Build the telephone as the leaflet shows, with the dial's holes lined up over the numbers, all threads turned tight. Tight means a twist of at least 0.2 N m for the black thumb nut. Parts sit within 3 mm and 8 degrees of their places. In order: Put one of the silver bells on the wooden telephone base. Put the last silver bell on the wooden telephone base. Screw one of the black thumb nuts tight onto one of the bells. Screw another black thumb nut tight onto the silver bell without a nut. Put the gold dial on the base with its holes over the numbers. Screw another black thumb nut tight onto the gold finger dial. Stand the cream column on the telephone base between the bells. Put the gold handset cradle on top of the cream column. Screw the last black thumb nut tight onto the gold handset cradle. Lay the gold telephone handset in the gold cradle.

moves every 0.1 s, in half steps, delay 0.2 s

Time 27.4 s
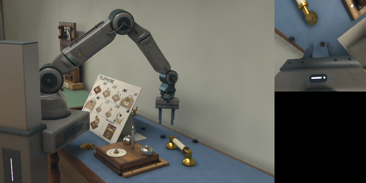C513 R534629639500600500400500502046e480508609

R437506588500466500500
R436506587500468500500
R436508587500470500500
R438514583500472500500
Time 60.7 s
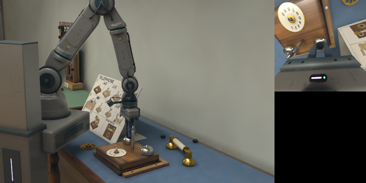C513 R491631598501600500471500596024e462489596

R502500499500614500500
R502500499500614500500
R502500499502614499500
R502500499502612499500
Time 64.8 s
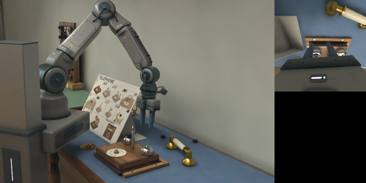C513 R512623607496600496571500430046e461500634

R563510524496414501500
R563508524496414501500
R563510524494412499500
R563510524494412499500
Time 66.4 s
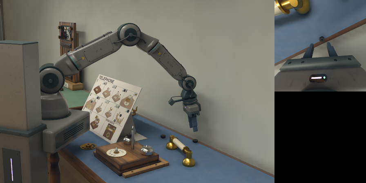C513 R569634630520598505479500598046e489523614

R498518504
hold
hold
hold
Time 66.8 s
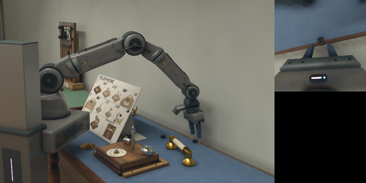C513 R572642632520598509459500591046e493530610

hold
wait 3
R500506500
R498514501
R500526503
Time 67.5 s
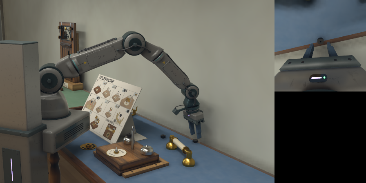C513 R572642632520598509460500592046e493530610

R500532503
R498528501
R498518501
hold
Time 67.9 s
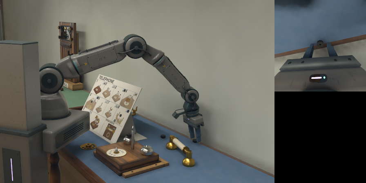C513 R572647633520598509460500592046e494533611

R500502500
R500500500500500500460
R500500500500500500460
R500500500500498500469
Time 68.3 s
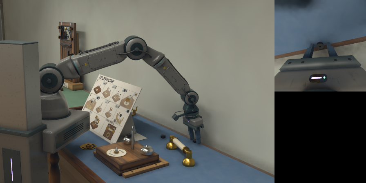C513 R571649633520598509460500592045e495535611

hold
hold
hold
R500488500
R499472498500498500500
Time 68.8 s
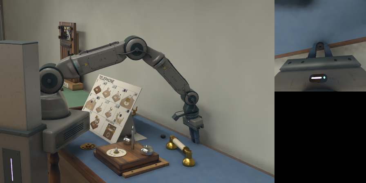C513 R572649633520598509459500591025e495535611

R489450491500484500500
R475436478501468502500
R456438455501452502500e478434417
R438452436501442502500e475436398
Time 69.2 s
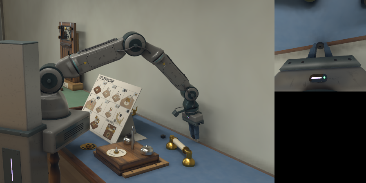C513 R570642632519598510452500588025e493531609

R427462427503434500500e468444393
R423464429501428502500e465454395
R422464430501422502500e462464397
R423464429501420502500
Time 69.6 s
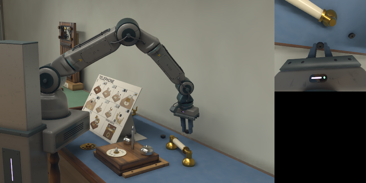C513 R557632618513597518419500559025e488517590

R421466426501418502500
R423466425501416502500
R423466425501416502500
R423466425501418502500
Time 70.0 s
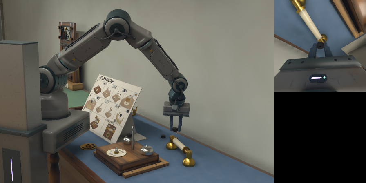C513 R541624603501598522400500504025e479510570

R424464424501420502500
R424464424501424502500
R426466423501428502500
R428474426501434502500
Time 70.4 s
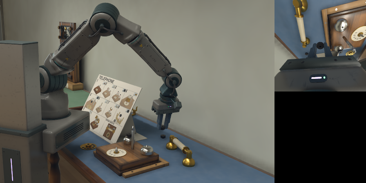C513 R525617587488598518415500448025e468505556

R440504439500442500500
R458536458500450500500
R481544479500470500500
R494534492
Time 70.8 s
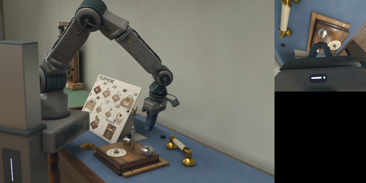C513 R511615572481598511447500415025e457501548

R497518500
R498506501500500500500
hold
hold
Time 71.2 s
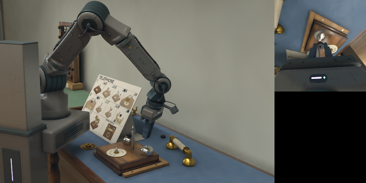C513 R509621571480598509455499411025e459504546

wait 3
R502514499
R502526499500500497500e509516489
R504536499e514520488
R503534500e514518492
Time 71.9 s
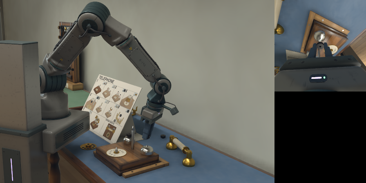C513 R510623571480598510455500411025e460505546

R502530499499500498500e514516495
R500520500
R500510500
hold
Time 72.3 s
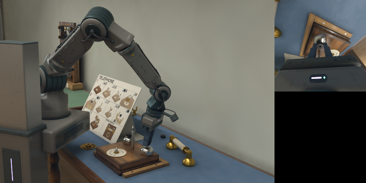C513 R510629570482598510455500411025e463509544

hold
R500504500500530500500
R501504502500560500500
R501504502500572500500
R501504502500572500500
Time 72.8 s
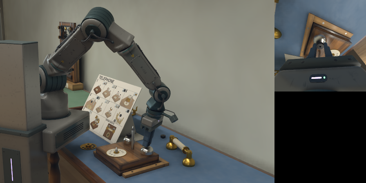C513 R510630570483598511448500414025e463509544

R501504502500574500500
R501504502500570500513
R501504502500544500500
R501504502500518500500
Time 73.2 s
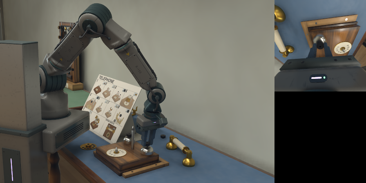C513 R510630571491598519412501452025e461505545

hold
R500498497499494498500
R500498497493464497500
R500496497488432494500
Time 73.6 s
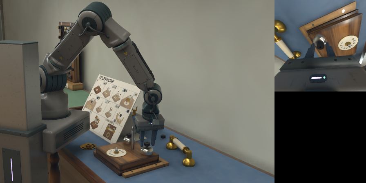C513 R510630571495598520404501471038e460504546

R502498499487414492500
R500500500489412491500
R500502500490412490500
R502500499492412489500
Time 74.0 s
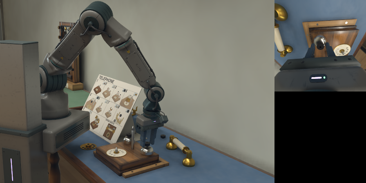C513 R511630570492599511424501435038e462504548

R500500500495414486500e488498489
R499500498498414487500
R499500498499412491500
R501500502500418497476
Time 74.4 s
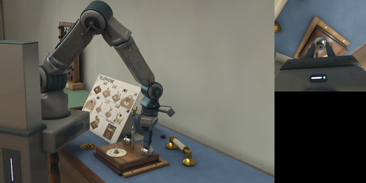C513 R511630570497600501479500402038e461503548

R501500502500448500500
hold
hold
hold
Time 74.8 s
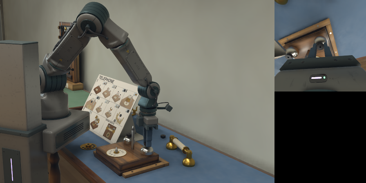C513 R511630570501600500533499406024e459505544

hold
R499500498500530500500
R499500498500562500500
R500500500500590500500
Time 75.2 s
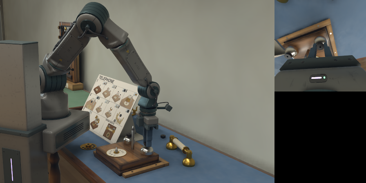C513 R511630570501600500532499405024e459505544

R500500500500608500500e511482536
R500500500500618500500
R500500500500620500500
R501500502500620500500
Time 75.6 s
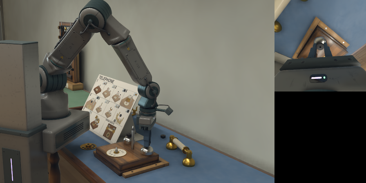C513 R511630570501600500464500407024e460502550

R501500502500620500500
R501500502500620500500
R501500502500620500500
R501500502500620500500
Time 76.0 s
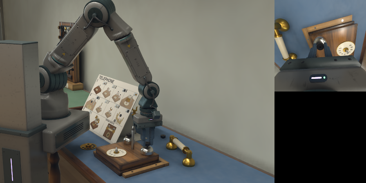C513 R511630570501600500405501468024e463498560

R501500502502620499500
R504500502502618499500
R504500502500618500500
R504500502500620500500
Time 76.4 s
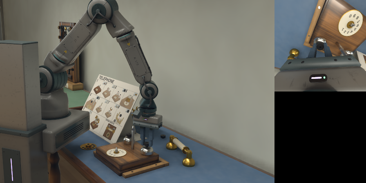C513 R510630570501600500415500552024e465496569

R504500502500620500500
R503500500500620500500
R503500500500620500500
R503500500500620500500
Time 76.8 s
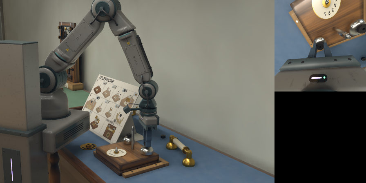C513 R510630570501600500485500599023e468495578

R502502499500620500500
R502502499500620500500
R502502499500620500500e508506536
R502502499499620498500
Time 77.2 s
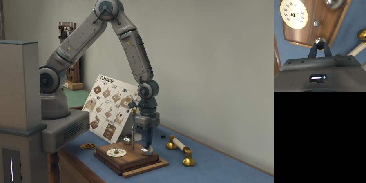C513 R510630570501600500567499574023e470496587

R502502499499620498500
R502502499500620500500
R502502499500618500500
R502502499499618498500
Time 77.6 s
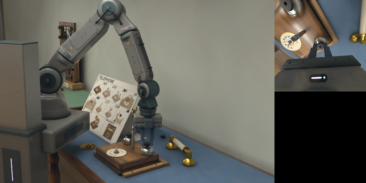C513 R510631570501600500600499496023e472497596

R502502499499620498500
R502502499500620500500
R502502499500620500500
R503502500499620498500e509522545
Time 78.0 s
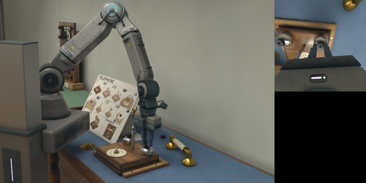C513 R510631570501600500561500421023e474501606

R503502500499616498500
R503502500500590500500
R502502499500562500500
R502500499500532500500
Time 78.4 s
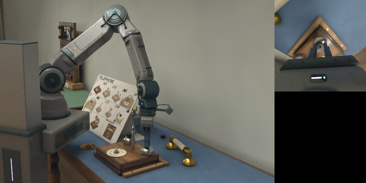C513 R510631570500600500481500402023e476505616

hold
hold
R503500500500498500514
hold
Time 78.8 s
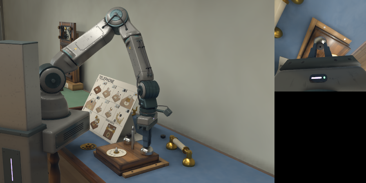C513 R510631570500600500462500408023e477507619

R500502500
hold
R497502500500496500500
R497500500500472500500
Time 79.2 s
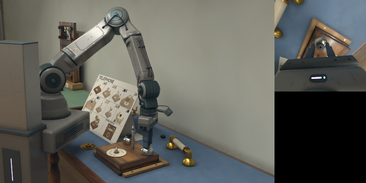C513 R511631570500600500462500407037e477507619

R498500501500442500500
R500500500500414500500
R500500500500394500500
R500500500500386500500
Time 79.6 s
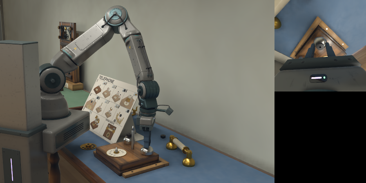C513 R510631570500600500490500401037e476506617

R500498500500386500500
R500498500500386500500
R500500500500384500500
R500500500500384500500
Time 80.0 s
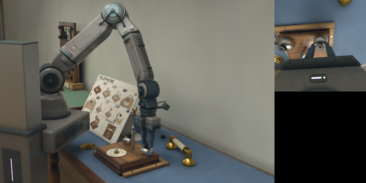C513 R511631570501600500566499425037e474502608

R500500500500386500500e488484448
R500500500500386500500
R500500500500386500500
R500500500500386500500
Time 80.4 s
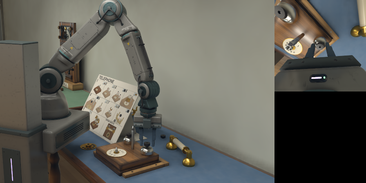C513 R511631570501600500600499499037e472498598

R498500501500386500500
R500500500500386500500
R500498500500386500500
R500498500500386500500
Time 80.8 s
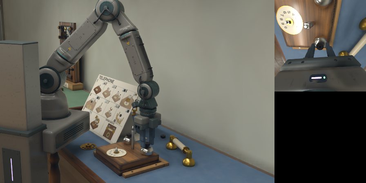C513 R511631570501600500567499574037e470496589

R500500500500386500500
R500500500500386500500
R500500500500386500500
R498500501500386500500
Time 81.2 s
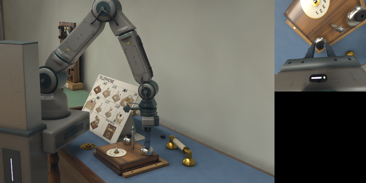C513 R511631570501600500490500599037e468496580

R498500501500386500500
R500500500500386500500
R500500500500386500500
R500500500500386500500
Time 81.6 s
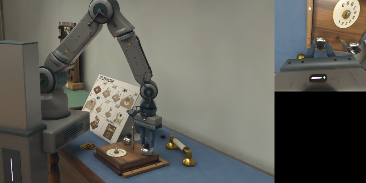C513 R511630571501600501419500559037e466496572

R500500500500386500500
R500500500500386500500
R499500498500384500500e488512452
R500500500499384498500
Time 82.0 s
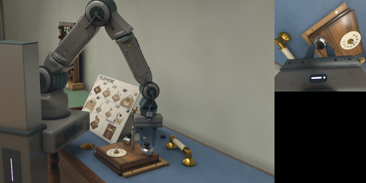C513 R511630570500600500402501479037e464498564

R498500501500390500500
R498500501500414500500
R500500500500440500476
R500500500500470500500
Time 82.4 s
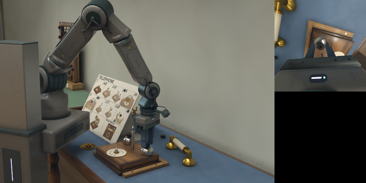C513 R511630571501600500448500415037e462500555

R500500500500490500500
hold
R500500500500506500500
R500500500500530500500
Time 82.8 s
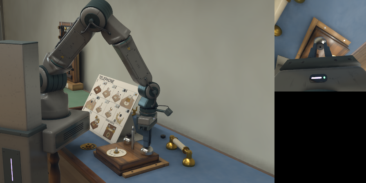C513 R511630570501600499466500406023e461501552

R500500500500558500500
R500500500500586500500
R500500500500604500500
R501500502500614500500
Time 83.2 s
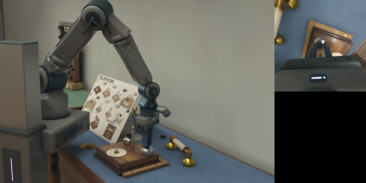C513 R511630570501600500441500420023e462500554

R501500502500616500500e508490536
R501500502500614500500
R501500502502614499500
R501500502500614500500
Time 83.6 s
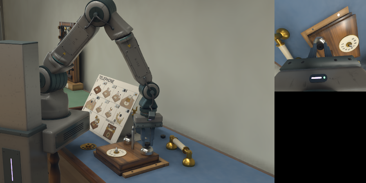C513 R511630570500600500401500489023e464498562

R501500502500614500500
R501500502500614500500
R503500500500616500500
R503500500500616500500
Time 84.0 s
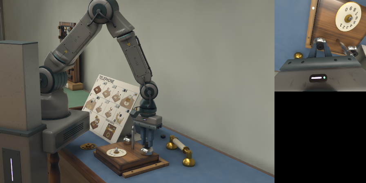C513 R510631570501600501425500566023e466496570

R503500500500614500500
R503500500500614500500
R503500500500614500500
R504500499500614500500
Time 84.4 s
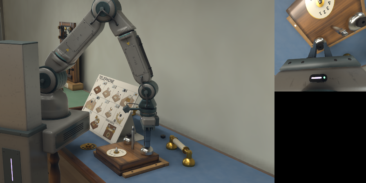C513 R510631570501600501500499600023e468496579

R503500498500614500500
R503500498499616498500
R503500498499616498500
R503500498499614498500
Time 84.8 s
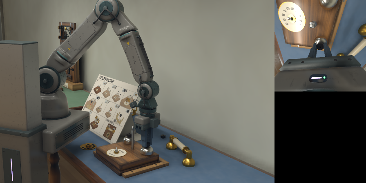C513 R510631571501600500574499567023e470496588

R503500498500614500500
R503500498500616500500e510510539
R502500499499616498500
R500500497499614498500
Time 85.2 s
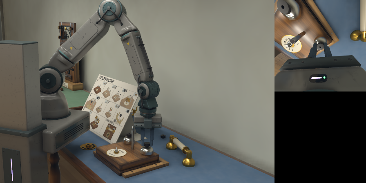C513 R510631571501600500599499489023e472498597

R500500497500614500500
R500500497500614500500
R500500497500614500500
R500500500498616501500
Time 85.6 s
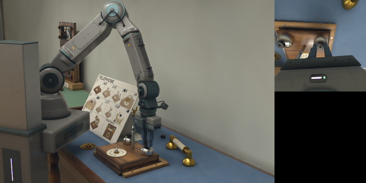C513 R510631571501600500558500419023e474501606

R500500500498610501500
R500500500500588500500
R500500500500560500500
R500500500500532500500
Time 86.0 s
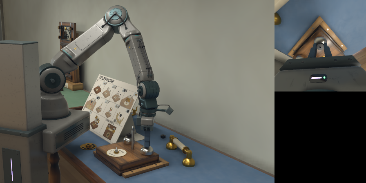C513 R510631570500600500482500402023e476506616

hold
hold
R500500500500500500514
hold
